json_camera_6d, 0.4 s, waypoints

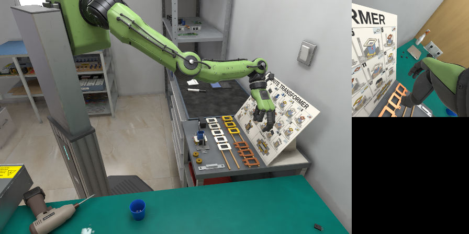R 345 25 886, -7 86 51, 23 51 -83, 64, tips 15 7 124, 24 86 126, 6 86 125, -10 40 66. Base. Camera 1519, -1 -84 -54
{"arm": {"position": [0.345, 0.025, 0.886], "rotation": [0.970, -0.062, 0.237, 0.234, 0.510, -0.828], "gripper": 0.064, "thumb": [0.015, 0.007, 0.124], "index": [0.024, 0.086, 0.126], "middle": [0.006, 0.086, 0.125], "ring": [-0.010, 0.040, 0.066]}, "base": [0.000, 0.000, 0.000]}

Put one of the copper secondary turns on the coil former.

{"arm": {"position": [0.345, 0.026, 0.886], "rotation": [0.970, -0.064, 0.236, 0.236, 0.507, -0.829], "gripper": 0.064, "thumb": [0.015, 0.008, 0.124], "index": [0.024, 0.086, 0.126], "middle": [0.006, 0.086, 0.125], "ring": [-0.010, 0.040, 0.065]}, "base": [0.000, 0.000, -0.010]}
